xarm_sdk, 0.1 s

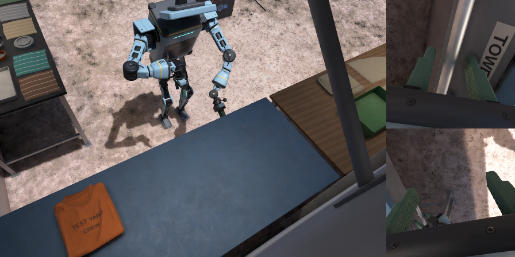R 416 -169 933, 17 0 -98, -98 0 -17, 90. L 652 93 712, 85 0 -53, 53 0 85, 40. Base. Camera 1493 -809 2323, -45 33 -83, 51 86 6
right.set_servo_cartesian([415.6, -169.5, 933.1, -169.9, 0.0, -90.2])
right.set_gripper_position(692)
left.set_servo_cartesian([652.3, 93.3, 712.0, 121.9, -0.1, 89.8])
left.set_gripper_position(307)
base.move(0.0, 0.0, 0.0)

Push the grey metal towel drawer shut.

right.set_servo_cartesian([415.6, -169.6, 933.1, -170.0, 0.0, -90.2])
left.set_servo_cartesian([652.0, 93.6, 712.0, 121.8, -0.1, 89.9])
base.move(-0.1, -0.1, 0.0)
